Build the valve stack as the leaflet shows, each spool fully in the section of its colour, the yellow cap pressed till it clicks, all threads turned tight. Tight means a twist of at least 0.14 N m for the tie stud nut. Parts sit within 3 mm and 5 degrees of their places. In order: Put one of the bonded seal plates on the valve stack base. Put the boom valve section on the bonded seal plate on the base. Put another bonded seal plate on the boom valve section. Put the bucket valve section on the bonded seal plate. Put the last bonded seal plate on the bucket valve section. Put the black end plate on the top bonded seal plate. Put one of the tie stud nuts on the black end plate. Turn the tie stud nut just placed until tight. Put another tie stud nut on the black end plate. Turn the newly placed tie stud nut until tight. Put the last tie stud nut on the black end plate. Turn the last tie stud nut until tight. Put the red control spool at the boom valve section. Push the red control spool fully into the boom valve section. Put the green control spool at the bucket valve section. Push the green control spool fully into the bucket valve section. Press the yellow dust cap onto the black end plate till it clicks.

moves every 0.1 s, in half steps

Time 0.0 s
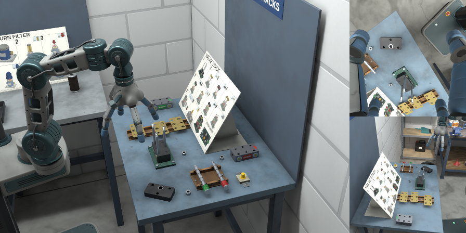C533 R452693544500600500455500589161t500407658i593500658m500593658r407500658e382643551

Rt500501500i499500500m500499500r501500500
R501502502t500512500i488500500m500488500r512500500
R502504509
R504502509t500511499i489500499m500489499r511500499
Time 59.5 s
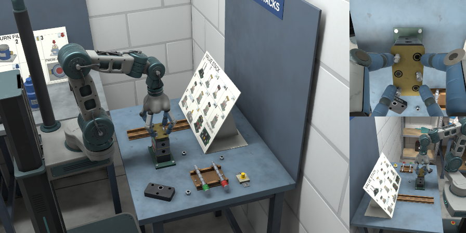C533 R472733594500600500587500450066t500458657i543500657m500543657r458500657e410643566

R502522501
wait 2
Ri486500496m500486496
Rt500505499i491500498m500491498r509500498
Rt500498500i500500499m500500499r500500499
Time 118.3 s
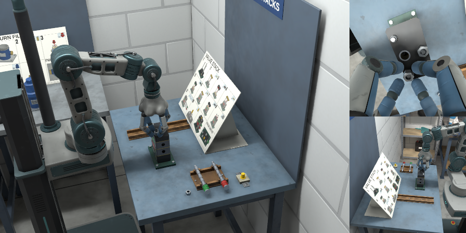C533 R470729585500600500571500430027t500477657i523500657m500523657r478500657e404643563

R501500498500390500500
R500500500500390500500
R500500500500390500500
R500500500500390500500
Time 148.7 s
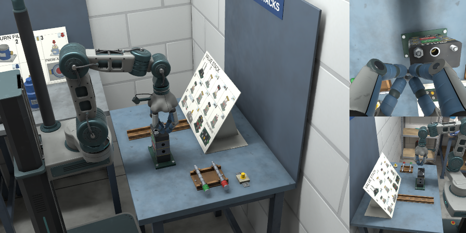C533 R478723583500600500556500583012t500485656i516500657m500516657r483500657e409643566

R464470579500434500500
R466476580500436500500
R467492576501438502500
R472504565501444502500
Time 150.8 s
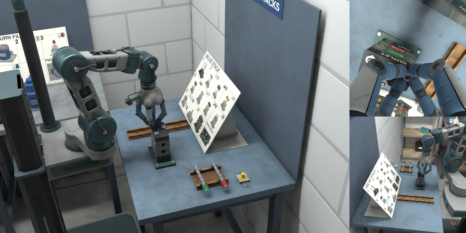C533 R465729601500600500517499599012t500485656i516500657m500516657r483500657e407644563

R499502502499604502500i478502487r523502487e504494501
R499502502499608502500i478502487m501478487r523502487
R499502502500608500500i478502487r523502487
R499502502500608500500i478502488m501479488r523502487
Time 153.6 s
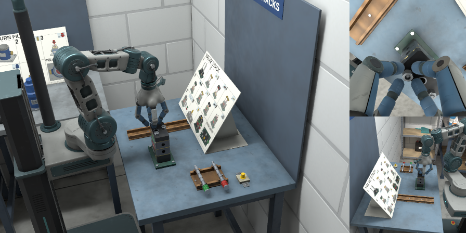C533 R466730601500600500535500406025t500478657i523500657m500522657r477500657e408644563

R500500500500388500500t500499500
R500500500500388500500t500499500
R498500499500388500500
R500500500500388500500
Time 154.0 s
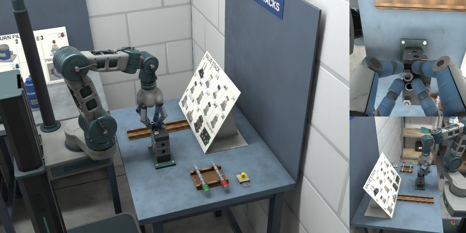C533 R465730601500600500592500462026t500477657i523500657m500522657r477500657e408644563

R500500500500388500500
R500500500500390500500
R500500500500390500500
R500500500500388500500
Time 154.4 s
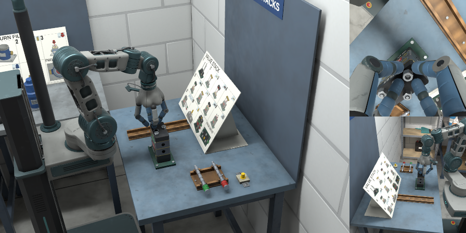C533 R465730601500600500591500540026t500477657i523500657m500522657r477500657e407644563

R500500500498388499500
R500500500498388499500
R500500500500388500500
R500500500500388500500
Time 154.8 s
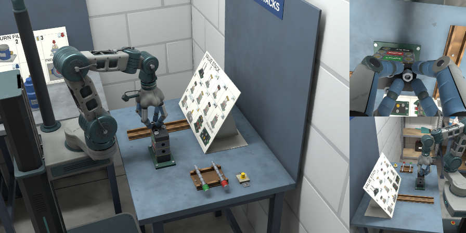C533 R465730601500600500533500594026t500477657i523500657m500522657r477500657e408644563

R500500500500390500500
R500500500500390500500
R500500500500388500500
R500500500500388500500
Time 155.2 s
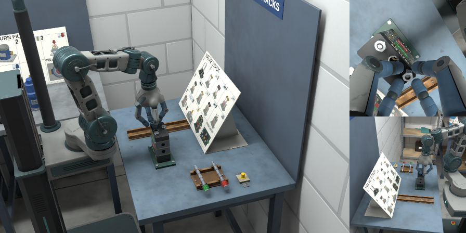C533 R465730601500600500454500589026t500477657i523500657m500522657r477500657e408644563

R500500500501388498500
R500500500501388498500
R500500500498388499500
R500500500498390499500t500504500i495500500m500496500r505500500
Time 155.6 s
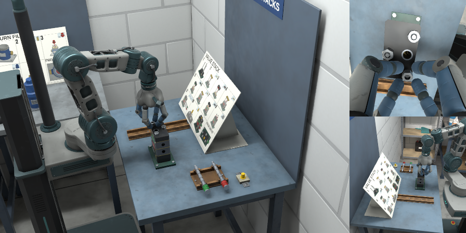C533 R465730601500600500404500528026t500477657i523500657m500522657r477500657e408644563

R499500502500390500500
R500498500500396500500t500504500i495500500m500496500r505500500
R500498500500432500500t500504500i495500500m500496500r505500500
R500500500t500504500i495500500m500496500r505500500
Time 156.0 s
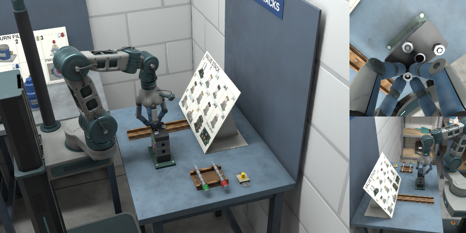C533 R466729601500600500405500469017t500482658i517500658m500518658r483500658e408644563

Rt500499500i499500500m500501500r505500500
Rt500505497i492500496m500492496r508500496
R500502500500508500500t500511494i484500490m500484491r516500490
R500502500500546500500t500513493i480500488m500481489r519500488
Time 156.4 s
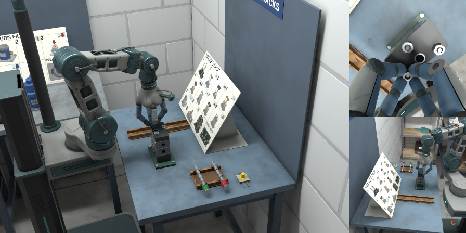C533 R465730601500600500403500474014t500483657i516500657m500516657r485500657e408644563

R500500500500588500500t500510495i485500491m500486492r515500491e502494499
R500500500500608500500i484500491m500485492r516500491
R500500500500612500500t500511495i482500490m500483491r518500490
R500500500500614500500t500513494i480500489m500481490r520500488
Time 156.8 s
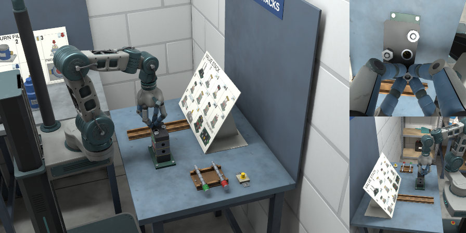C533 R466730601500600500413500549014t500484656i515500657m500516656r485500657e408643563

R500498500500614500500t500513493i479500488m500480489r521500487
R500498500500614500500
R500500500500614500500
R500500500500614500500
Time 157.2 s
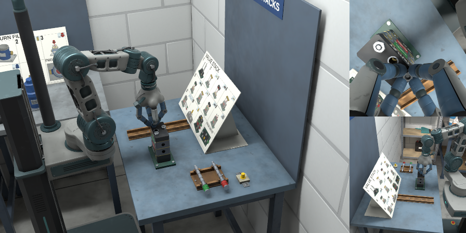C533 R466730601500600500477500597013t500484656i515500657m500516656r485500657e408643563

R500498500500614500500
R500498500500612500500
R500500500500612500500
R500500500500614500500
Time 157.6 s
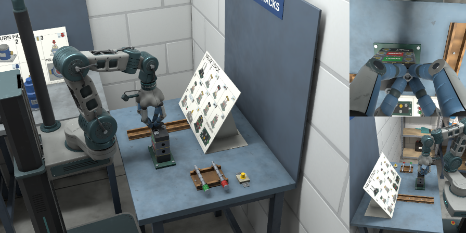C533 R466730601500600500556500583013t500484656i515500657m500516656r485500657e408644563

R500498500500614500500
R500498500502614501500e504496501
R500500500502614501500
R500498500500614500500
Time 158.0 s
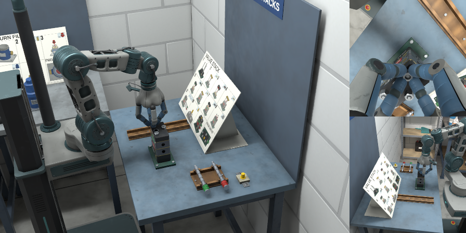C533 R465730601500600500599500515013t500484656i515500657m500516656r485500657e408643563

R500500500500612500500
R500500500500612500500
R500498500500614500500
R500500500500614500500
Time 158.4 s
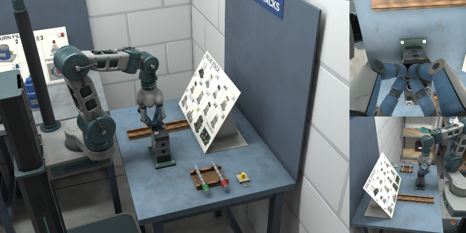C533 R466730601500600500578500437013t500484656i515500657m500516656r485500657e408643563

R500500500500614500500
R500498500500614500500
R500498500500614500500
R500498500501612498500
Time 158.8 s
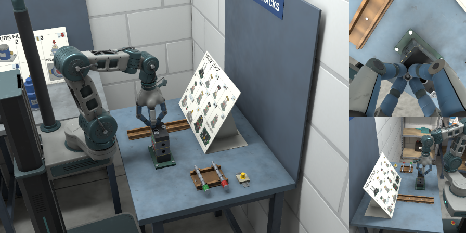C533 R466730601500600500507500400013t500484656i515500657m500516656r485500657e408644563

R500500500501612498500e501496496
R500500500500614500500
R500498500500608500500t500509495i484500491m500485492r516500491
R500500500500574500500t500503498i494500497m500495497r506500497
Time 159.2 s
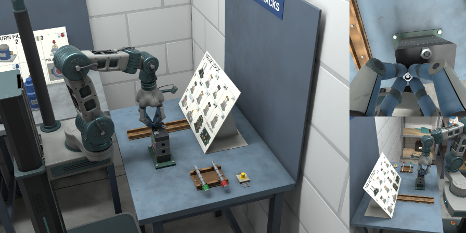C533 R466730601500600500440500420014t500484656i515500657m500516656r485500657e408643563

R500498500500534500500t500499500i501500500m500501500r499500500
R500498500502496501500t500497500i503500500m500503500r497500500
R500500500500468500500t500497500i504500500m500504500r496500500
R500500500500434500500
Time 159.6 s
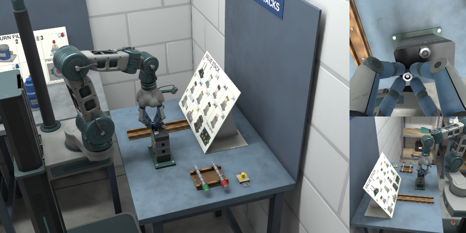C533 R465730601500600500441500419021t500480656i519500657m500520657r481500657e408643563

R500500500500404500500i503500500r497500500
R500500500500392500500t500498500i503500500m500502500r497500500
R500500500500390500500t500498501m500502501
R500500500500388500500
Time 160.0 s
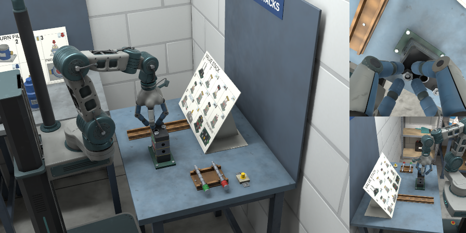C533 R465730601500600500505500400025t500478657i522500657m500522657r478500657e408643563

R500500500500388500500
R500500500500390500500r499500500
R500500500500390500500
R500500500500388500500
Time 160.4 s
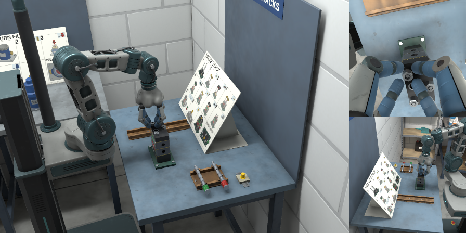C533 R466730601500600500582500443027t500477657i522500657m500523658r477500657e408643563

R500500500500388500500
R500500500500390500500
R500500500498390499500
R500500500498388499500
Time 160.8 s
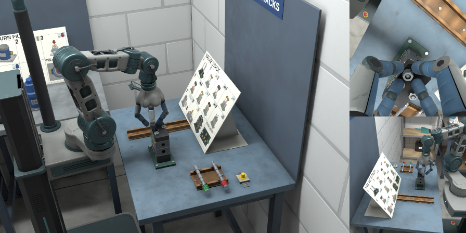C533 R465730601500600500598500520027t500477657i522500657m500523658r477500657e408643563

R499500502500388500500
R500500500500390500500i501500500
R500500500500390500500
R500500500500388500500
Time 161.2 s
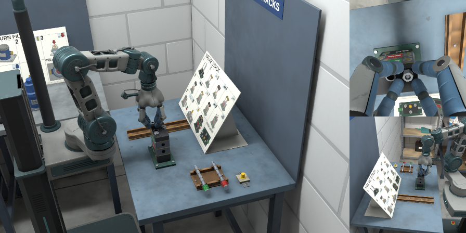C533 R465730601500600500561500579027t500477657i523500657m500523658r477500657e408644563

R500500500500388500500
R500500500498390499500
R500498500498390499500
R500498500500390500500
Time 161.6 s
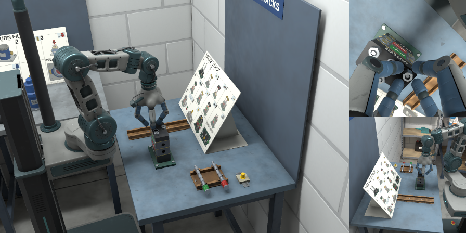C533 R465730601500600500475500597027t500477657i523500657m500523658r477500657e408644563

R500500500500388500500
R500500500500388500500
R500500500500390500500
R500500500500390500500
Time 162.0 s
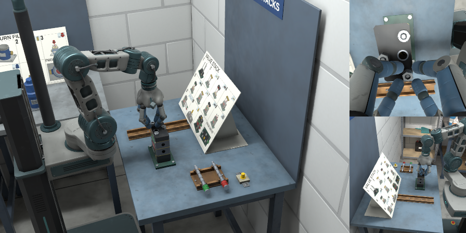C533 R465730601500600500413500549027t500477657i523500657m500523658r477500657e408644563

R500500500501388498500t500505500i496500500m500495500r504500500
R500500500501388498500
R500500500500396500500t500505500i496500500m500495500r504500500
R500500500500434500500t500505500i496500500m500495500r504500500
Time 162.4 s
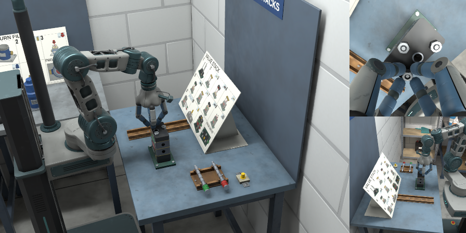C533 R465730601500600500402500482018t500482658i520500657m500519658r480500657e408644563

Rt500501500i496500500m500495500r504500500
Ri496500500m500499499r505500500
Rt500504498i496500498m500495497r504500498
R500500500500508500500t500511495i488500494m500487493r512500494
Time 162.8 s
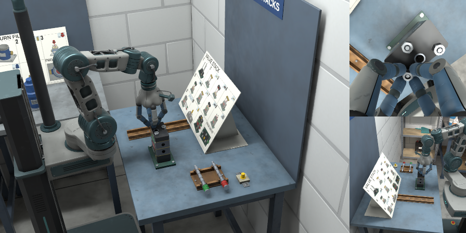C533 R466730601500600500404500472014t500484658i517500658m500517657r483500658e408644563

R500500500500546500500t500516492i480500488m500479488r520500488
R500500500500586500500i479500487m500477487r521500487
R500500500500608500500t500515492
R500500500500612500500i480500488e504494499
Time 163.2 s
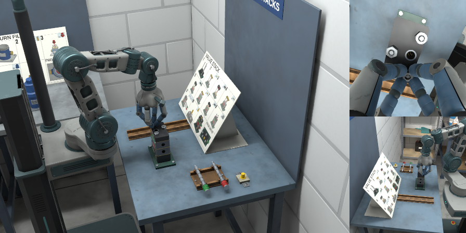C533 R466730601500600500405500533012t500485657i516500657m500516657r484500657e407644563

R500498500500614500500
R498498499500614500500
R500500500499612502500
R500498500500612500500
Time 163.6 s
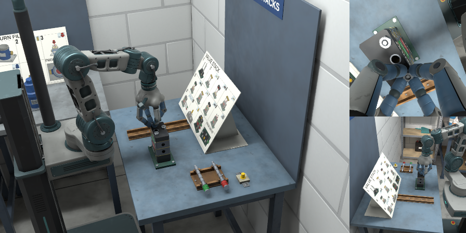C533 R466730601500600500459500591011t500485657i516500657m500516657r484500657e408643563

R500498500500614500500
R500500500502614501500
R500500500502612501500
R500498500500612500500
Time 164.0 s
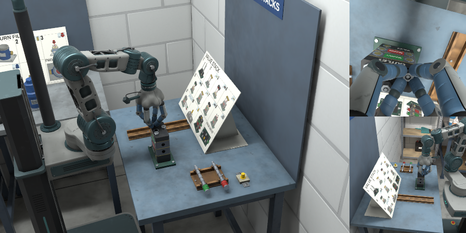C533 R465730601500600500539500592012t500485657i516500657m500516657r484500657e408643563

R500498500500612500500
R500500500500614500500
R500498500500614500500
R500498500500612500500
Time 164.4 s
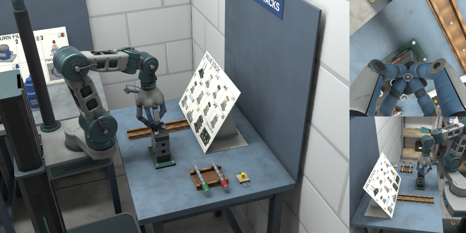C533 R465730601500600500590500543012t500485657i516500657m500516657r484500657e408644563

R500500500500612500500e502496499
R500500500502614501500
R500498500502614501500
R500498500500612500500
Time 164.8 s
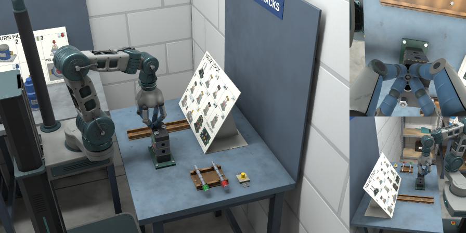C533 R465730601500600500593500463012t500485657i516500657m500516657r484500657e408643563

R500498500500612500500
R500500500500612500500
R500500500500614500500
R500498500500614500500
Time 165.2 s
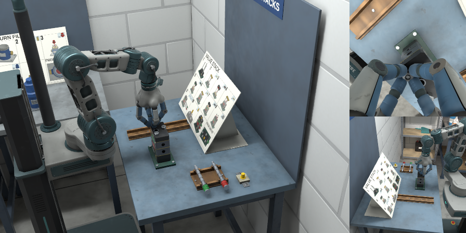C533 R465730601500600500526500404012t500485657i516500657m500516657r484500657e408643563

R500498500500612500500
R500500500500612500500
R500498500500614500500e501494498
R500498500500606500500t500511495i485500492m500483491r515500492
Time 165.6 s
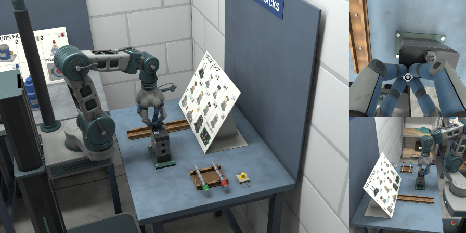C533 R466730601500600500448500415012t500485657i516500657m500516657r484500657e408643563

R498498499501572498500t500504498i495500497m500494497r505500497
R500498500500534500500t500499500i501500500m500501500r499500500
R500498500500498500500t500497500i503500500m500503500r497500500
R500500500500468500500t500495500i504500500m500505500r495500500
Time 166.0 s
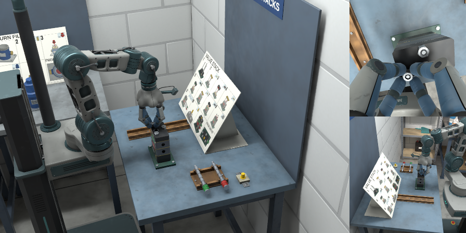C533 R466730601500600500431500428016t500483658i519500657m500518658r482500657e408643563

R500500500500434500500t500493500i506500500m500506500r494500500
R500500500500406500500t500495500i504500500m500504500r496500500
R500500500500392500500t500498500i502500501
R500500500500390500500
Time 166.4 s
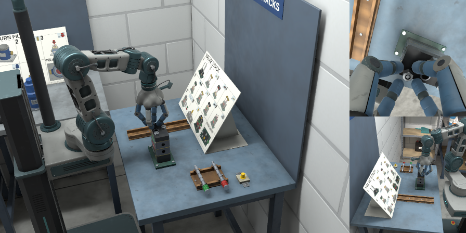C533 R466730601500600500495500400027t500477657i523500657m500523658r477500657e408643563

R500500500500390500500
R500500500500390500500
R500500500500390500500
R500500500500390500500
